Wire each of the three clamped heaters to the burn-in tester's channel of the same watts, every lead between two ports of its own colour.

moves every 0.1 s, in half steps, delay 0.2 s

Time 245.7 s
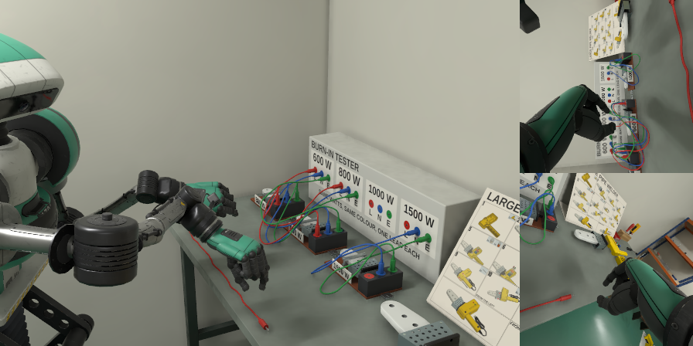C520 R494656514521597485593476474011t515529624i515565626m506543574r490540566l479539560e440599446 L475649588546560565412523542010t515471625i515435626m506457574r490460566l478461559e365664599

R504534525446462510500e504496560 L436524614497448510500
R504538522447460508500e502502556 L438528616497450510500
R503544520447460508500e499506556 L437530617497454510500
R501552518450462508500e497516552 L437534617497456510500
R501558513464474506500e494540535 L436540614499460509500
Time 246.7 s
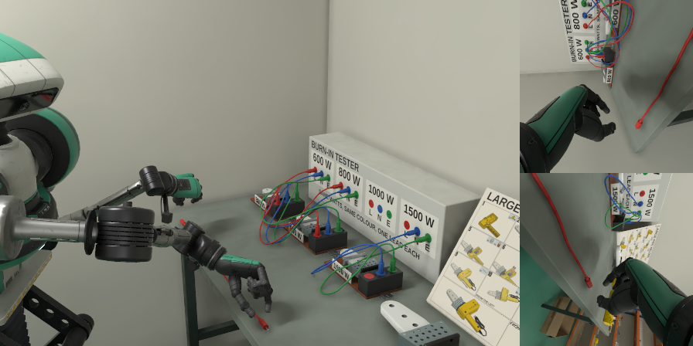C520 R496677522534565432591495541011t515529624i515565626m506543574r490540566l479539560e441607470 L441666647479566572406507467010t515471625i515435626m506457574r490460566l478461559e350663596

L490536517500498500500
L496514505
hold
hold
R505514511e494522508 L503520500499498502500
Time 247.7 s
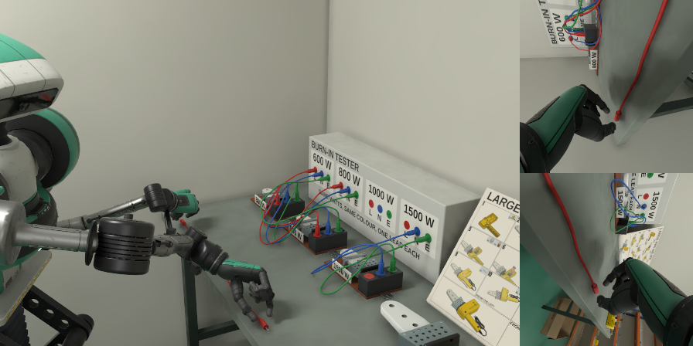C520 R497682525534566432591495541011t515529624i515565626m506543574r490540566l479539560e439614472 L437683656471566570409505458010t515471625i515435626m506457574r490460566l478461559e347663593

R500510500 L498510499
hold
L502502501500498500500
Rt502500501i500499500 L500502503
R501502498i499499499 Lt503501500
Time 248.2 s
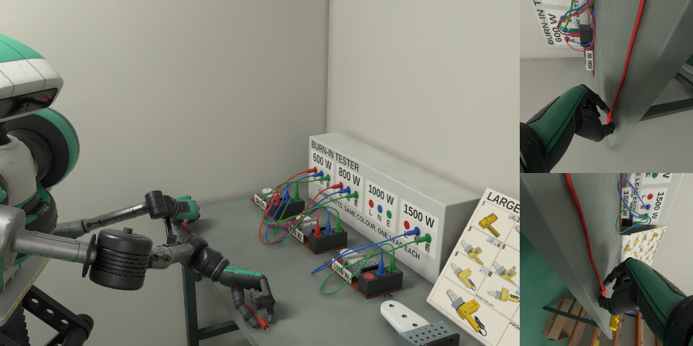C520 R497685525534566433591495541010t513529624i515566626m506543574r490540566l479539560e437619472 L437687655472566570409505459009t513470624i515435626m506457574r490460566l478461559e347663592

Rt502501501i500495500 Lt502497500i500505499
R501506498t502505500i500494500 L499504502t502495500i501507499
R501508498t502506500e495512496 L500508500i501506500
Rt502507500i501493500e496514495 Lt502495500i500504500
Rt502506500i501492500 Lt502495500i500505500
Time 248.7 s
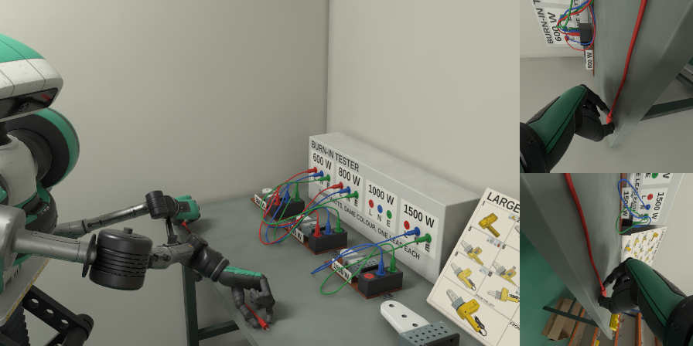C520 R497685525534566433591495541008t513530625i515563626m506543574r490540566l479539560e437619472 L437687656471566570410505458008t513470624i515438625m506457574r490460566l478461559e348663592

Rt502506500i501491499 Lt502495500i501507500
Rt502506498i502490497e496510495 Lt502498500i501505500
Rt503515495i503482493m500500498r500500498l500500498 Lt503489497i502511496m500500499r500500499
Rt504524490i505473488m500500497r500500497 L499508502t504480492i504519491m500500497r500500497l501500497
Rt504526489i506470486m500500497l501500497 Lt505473489i505526487
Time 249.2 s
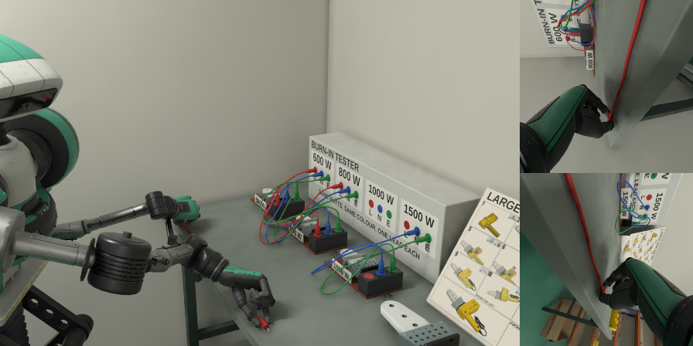C520 R497685526535565433591494541001t513535625i515559627m506543574r490540566l479539560e437621472 L437687656471565570410506458002t513466625i516442627m506457574r490460566l478461559e348663592

Ri506470486m500500497r500500497 Lt504476490m500500497r500500497
R497506498t504522491i506472488m500500497r500500497l501500497 L498506499t504479492i504526489m500500497r500500497l501500498
R497488500t503518493i504476490m500500497r500500497e501504491 L500488497t503483494i503521491m500500497l501500498
R495464504t503515495i504479492m500500497r500500497l500500498e502502487 L502464494t503485495i503519493m500500497r500500497l500500498
R493436512t502512496i502484494m500500497r500500497l500500498 L507434488t503489497i503514495m500500497l500500498
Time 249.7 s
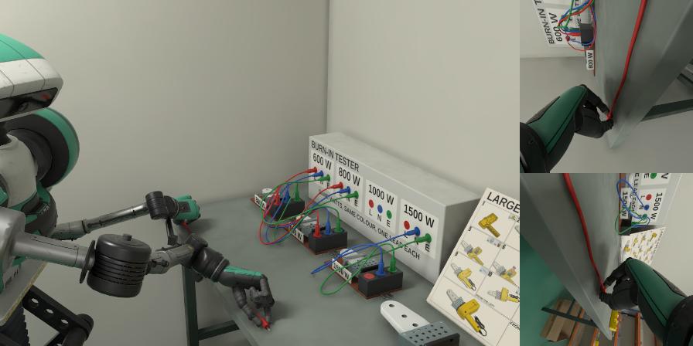C520 R498685526535565433591494541000t513537624i515559627m507543569r490540562l480539556e437622472 L437687656472565570409506458000t513463624i516442626m506457570r490460562l479461556e347663592

R489418522t503507498i499489496m500500497l500500498 L508418479t502494498i501509497m500500497r500499497l500500498
R487420528t504506498i499491497m500501498r499501499l500501499 L510420473t502495499i501507498m500499498l500499499
R489432529t504506499i501493498m500501500r499502500e501490513 L513432472r500498500
R493460520m500500502l500501501e497504510 L509460481i501506498m500500501l500499501
Rt501508498i501493498r500501501 L503484492m500500502r500499502
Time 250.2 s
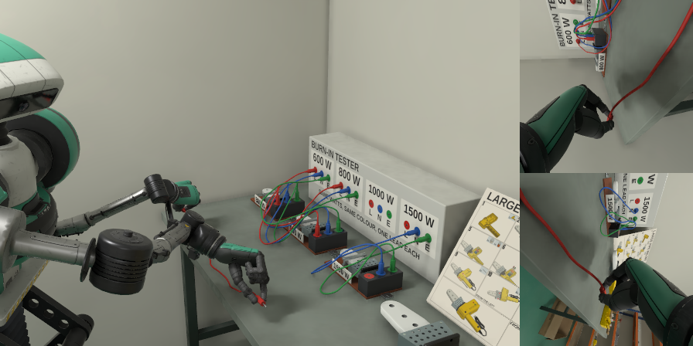C520 R495670529534566433591494541001t514534625i516557626m507544565r490540558l479539553e438618470 L438672652471566570409505458001t514466625i516443626m507456565r490460558l479460553e351664594

Rm500500502r500500501l500500501 Lt501493498
hold
hold
B502500501
B506501503
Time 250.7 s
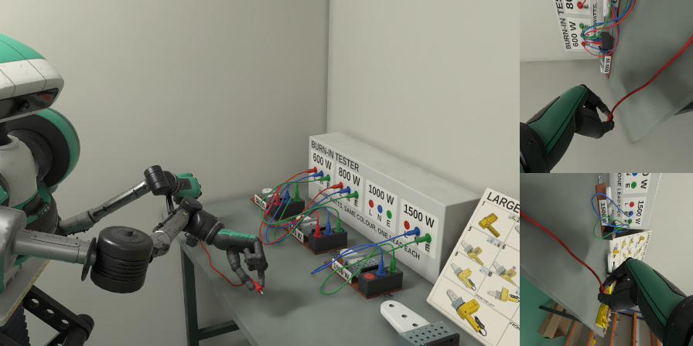C520 R495665532534566433591495541001t515534625i516558626m507544567r490541559l478540554e438619472 L440667649471566570409505458002t514466625i516442626m507456567r490458560l478459554e354664594

B512502506
B519504509
Rt499508498r500500501l501500501 L504502501 B525505512
B530506515
B534506517
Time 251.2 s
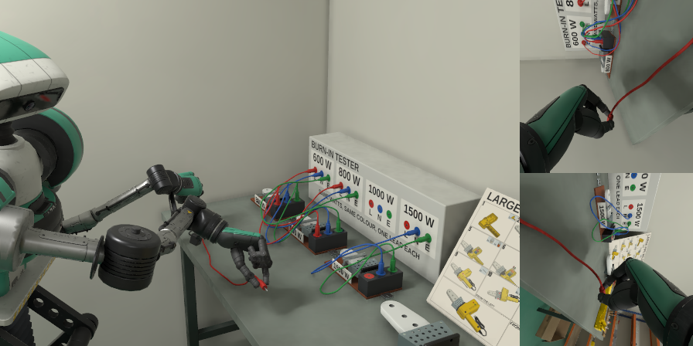C520 R497665534535566433591494542001t515534625i516558626m507544567r490541559l478540554e443619474 L441667651470566569410505457002t514466625i516442626m507456567r490458560l478459554e357664595

B538507519
B541508521
B543509522
B544509522
B545508522
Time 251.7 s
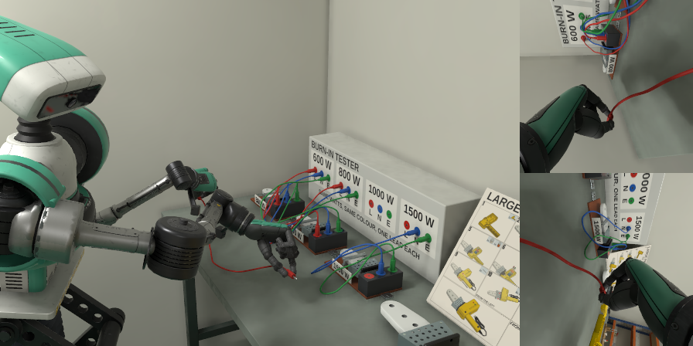C520 R515665547539566436588495548001t514534625i516558626m507544567r490541560l479540555e463619483 L451667660466566567413505451002t514466625i516442626m507456567r490458560l478459554e370664599

Lt500494498m500500501l500501501 B544508521
B541508520
B538508519
B534507518
B530506515
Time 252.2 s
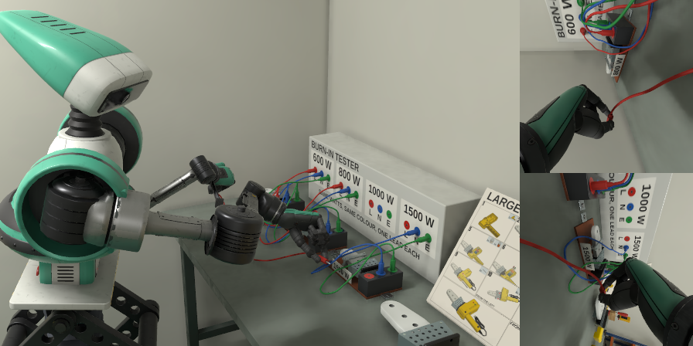C520 R535665564544566439584495554001t514534625i516558626m507544567r490541561l479540555e488619496 L463667672461565564417505444002t513466625i516443626m507456568r490458560l478460555e386664604

B525504512
B519503509
B513502507
B506501503
R496496499
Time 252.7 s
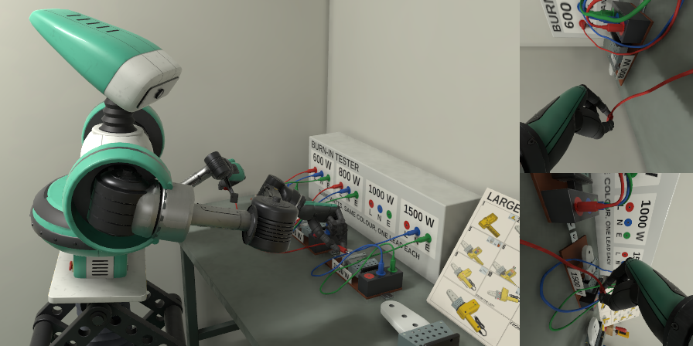C520 R547666576547566441581495559001t514534625i516558626m507544567r490541561l479540555e503619505 L469667680457566562420505440002t513466624i516443626m507456568r490458560l478460555e396664608

hold
hold
hold
hold
R503478492514508501500 L518480479500508500500
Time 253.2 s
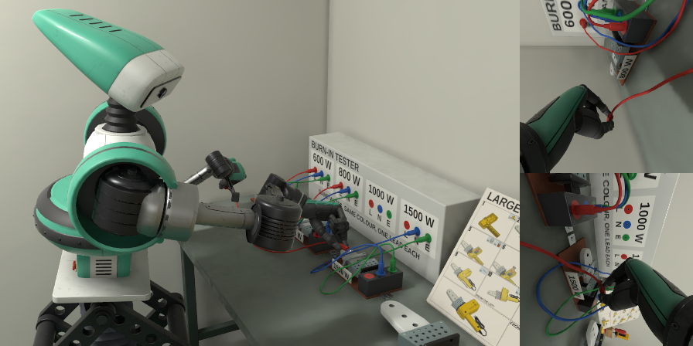C520 R547665577547566441581495559001t514534625i516558626m507544567r490541561l479540555e505618506 L469667680457566562420505440002t513466624i516443626m507456568r490458560l478460555e397664609

R503458482529516501500 L539460454500516497500
R504452474539522501500 L560452428498526496500
R506460468540524502500 L575460411498532496500
R508468466540524502500 L584468405499540494500
R509472467542524501500 L584474405499544494500
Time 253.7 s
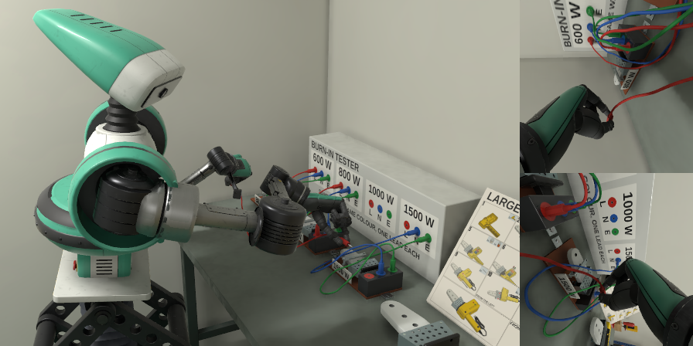C520 R548660575543573447584488552001t514534625i516558626m507544567r490541561l479540555e507618501 L475662675463566565416506446002t513466624i516443626m507456568r490458560l478460555e400665610

R506476468542524501500 L584478405498550493500
R505480466540524502500e503512452 L585478404496552492500
R506482465540524502500e500512453 L587480405497556490500
R508486466542524503500e495518452 L588484406497558490500t500493498i501507498
R508486466542524503500e491522451 L587486408497558490500m500500499l501499499
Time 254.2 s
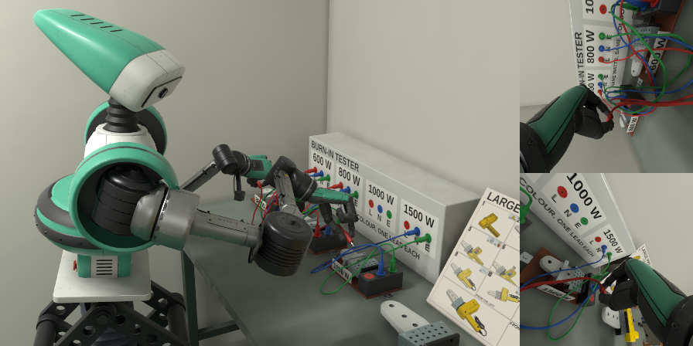C520 R550653567532591473594474523001t514534625i516558626m507544567r490541561l479540555e508621488 L499654648496569573402510485002t513466624i516443626m507456568r490458560l478460555e406666611

R506490465540524502500e490524453 L588486410497558490500t501493498r500500499
R507492463542524501500e487524453 L589488412497560490500
R507494463542524501500e484524451 L591490413496560492500
R507496463540524502500 L592490414496558492500
R507500463540524502500 L594492415497556490500
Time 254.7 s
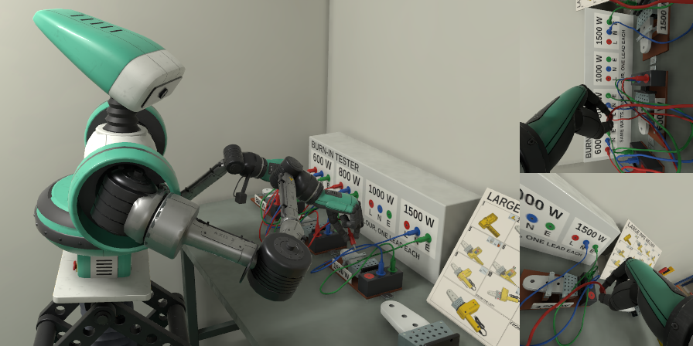C520 R551650559528596502596473492001t514534625i516558626m507544567r490541561l479540555e506627475 L523650624537568563408518534002t512466624i516443626m507456567r490458560l479459554e414665616

R507506460540524502500 L597496417497554490500
R509510460540524502500 L601496420496550492500
R509518460540524502500 L603498424498546493500
R509528464540524502500 L604502425498542493500
R508540471539522501500e463526458 L602506435496536495500e585470488
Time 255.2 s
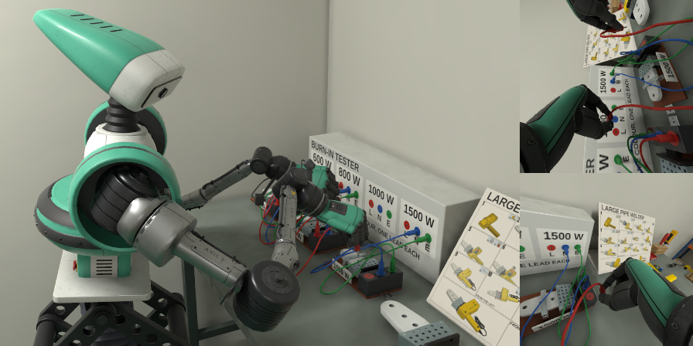C520 R553650550529590531591483463001t513534625i516558626m507544567r490541561l479540555e499634462 L548648601565566537435524572002t512466624i516443626m507456567r490458559l479459554e432660623

R510550480534520500500e466524468 L597510449496528495500
R507550490522512501500 L581514470498516496500
R504542498 L563516489497508498500
R502524501 L536510499
hold
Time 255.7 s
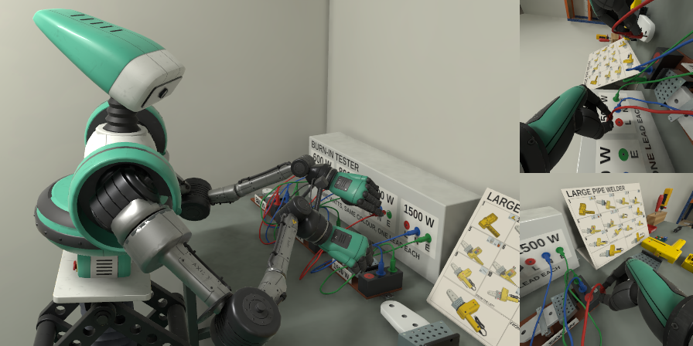C520 R556660544536578551583498445001t513534625i516558626m507544567r490541561l479540555e491641454 L573650585575564517458527587002t512466624i516443626m507456567r490458559l479459554e452652620

L500500500t502494499i501506498
L499500502501500498500
R500498500 L500500500r499500501l500500501
Li501505499m500500501
Rt502508498i501493498
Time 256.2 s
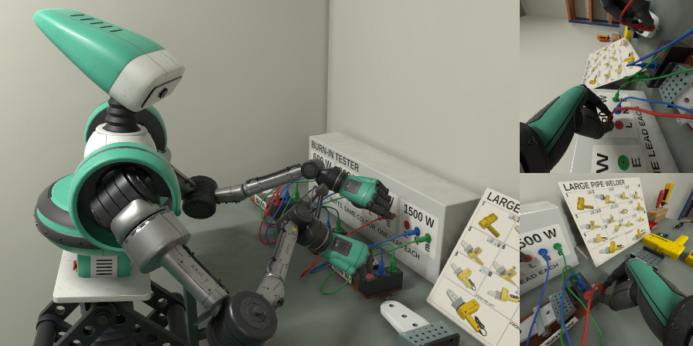C520 R556663544536578552583498445001t513534625i516558626m507544567r490541561l479540555e490642454 L577652584576563515459528587002t513466625i516443626m507456567r490458559l479459554e455650619

R508498513502502504500 L504512498498498503500
R522494534507502508500 L511532495497494508500
R530500544507502510500 L521540495497494508500
R528508540507500508500 L526532499498496506500
R516512526504500505500 L520518503
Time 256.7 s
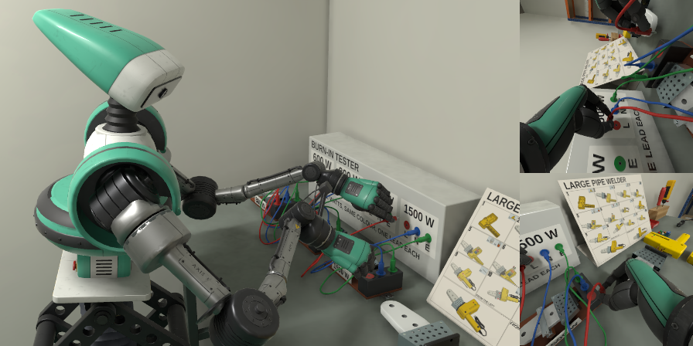C520 R558663547534578553583502444001t514534625i516558626m507544567r490541561l479540555e491642457 L578655584574565516457528586002t513466625i516442626m507456568r490458560l478459555e456651618

L509506501
hold
R498498499
hold
hold
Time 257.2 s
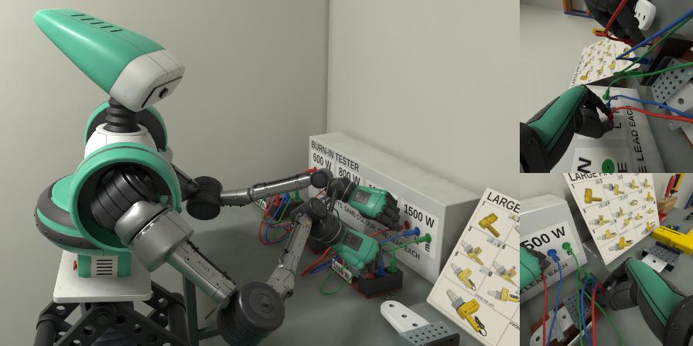C520 R562664553531578555583507444001t514534625i516558626m507544567r490541561l479540555e493643463 L582660584572567517455527585002t513466625i516442626m507456568r490458560l478459555e459650616

R500504500 L503498502
R498506499 L506498505
R498512499 L510498507
R497512500 L511500505
R499510502
hold
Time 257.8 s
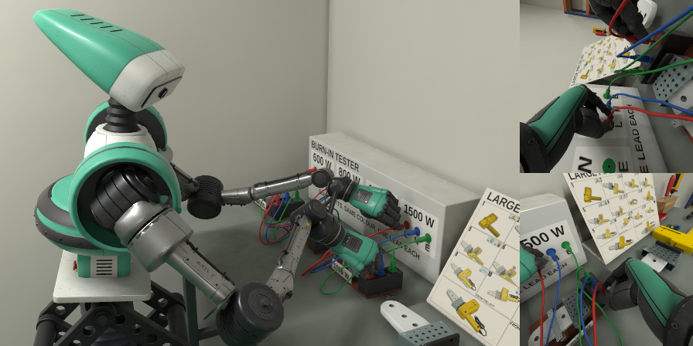C520 R562665553531577555583507444001t514534625i516558626m507544567r490541561l479540555e493643463 L583660585572567517455527585002t513466625i516442626m507456568r490458560l478459555e460649616

R500502500
hold
hold
R500504500500498497500 L504498505503502500500
R500508500498496496500t502513496i502489497e501496491 L507498508504504501500t502489497i501510497m500500499
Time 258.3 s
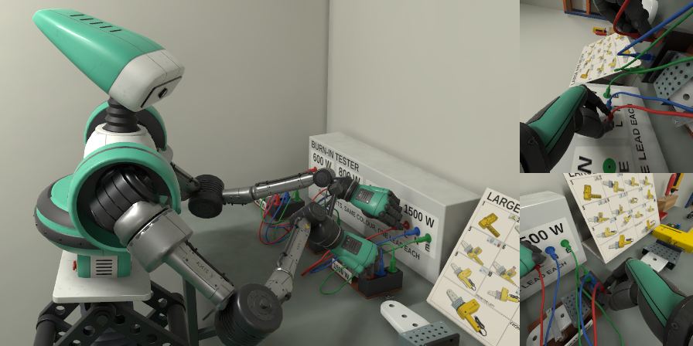C520 R562667553531577555583507444001t514534625i516558626m507544567r490541561l479540555e492643463 L584660585572567517455527585002t514466625i516443626m507456568r490458560l478459555e460649616

R499512502498494496500t502519493i503483494r500500499l500500499 L509498509504504501500t502486495i502513495m500500498r500500498l500500498
R499512502497494498500t503525490i504477490m500500498r500501498l500501498 L510500507504504501500t502483494i502515494m500500497r500499497
Rt503526489i504474488m500500497r500501497 Lt502481494i503518493m500500497
R500506500l500501498 Lt502480493i504520492m500500497r500499498l500499498
Rm500501497r500501498l500501498 Lt502478491i504522490
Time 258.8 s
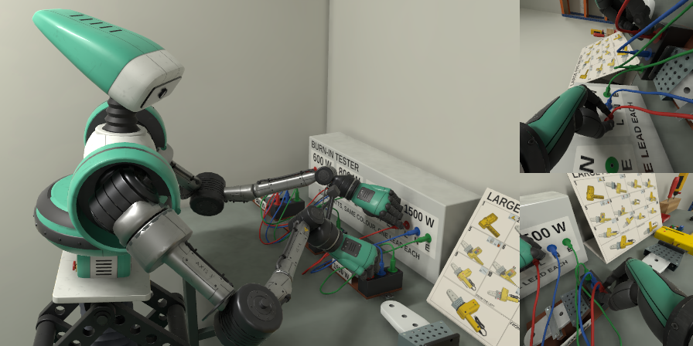C520 R562668553531577555585504447000t514536625i516557627m507544567r490542560l479541554e492643462 L585659586572567517457524587001t514465624i516443626m507456566r490458559l478459553e462647617

Rr500501498 Lt502476490i500525488m500499499r500500498
Lt505479492
Lt508479492
Li503524489
hold
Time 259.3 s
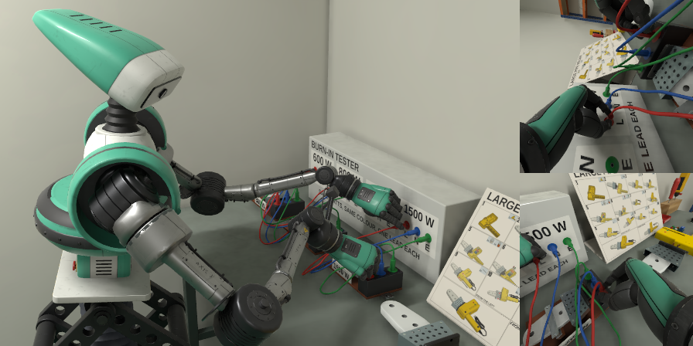C520 R562668553531577555585503447000t514536624i517557626m507545563r490543556l478542551e492643461 L585659586572567517458524587000t510462623i518443626m507455563r490457556l478458551e462647617

hold
hold
R500502500502504504500t501513496i501487496 L510500503506506502500t508468484i504533481
R502500501502508507500t500501500i500499500 L516500505510510503500t509465482i505536479
R502498504492506507500t500499500i500501500 L519500509512512504500
